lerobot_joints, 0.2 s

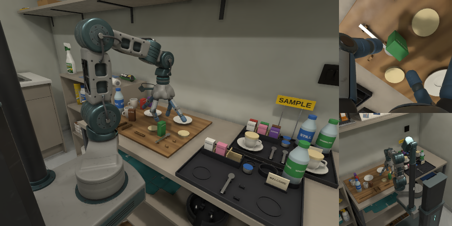R joints -53 65 -5 119 1 66 -13, 442 70 980, -1 0 -100, 100 0 -1, 59, tips 0 -39 157, 124 0 138, 0 39 158, -124 0 138. Torso joints 549. Base. Camera -156 -414 1319, 74 55 -39, 60 -80 3
{"j1.pos": -52.6, "j2.pos": 64.7, "j3.pos": -4.9, "j4.pos": 118.9, "j5.pos": 0.6, "j6.pos": 66.3, "j7.pos": -12.5, "grip.pos": 37, "thumb_x.pos": 0.0, "thumb_y.pos": -39.2, "thumb_z.pos": 157.2, "index_x.pos": 123.9, "index_y.pos": 0.0, "index_z.pos": 138.2, "middle_x.pos": 0.0, "middle_y.pos": 38.8, "middle_z.pos": 157.5, "ring_x.pos": -123.9, "ring_y.pos": 0.0, "ring_z.pos": 138.3, "t1.pos": 549.4, "forward.pos": 0.0, "left.pos": 0.0, "turn_left.pos": 0.0}

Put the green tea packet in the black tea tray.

{"j1.pos": -53.0, "j2.pos": 64.6, "j3.pos": -4.6, "j4.pos": 119.4, "j5.pos": -0.1, "j6.pos": 65.6, "j7.pos": -11.5, "grip.pos": 37, "thumb_x.pos": 0.0, "thumb_y.pos": -39.7, "thumb_z.pos": 157.1, "index_x.pos": 124.1, "index_y.pos": 0.0, "index_z.pos": 137.9, "middle_x.pos": 0.0, "middle_y.pos": 38.9, "middle_z.pos": 157.5, "ring_x.pos": -123.9, "ring_y.pos": 0.0, "ring_z.pos": 138.4, "t1.pos": 549.4, "forward.pos": 0.0, "left.pos": 0.0, "turn_left.pos": 0.0}
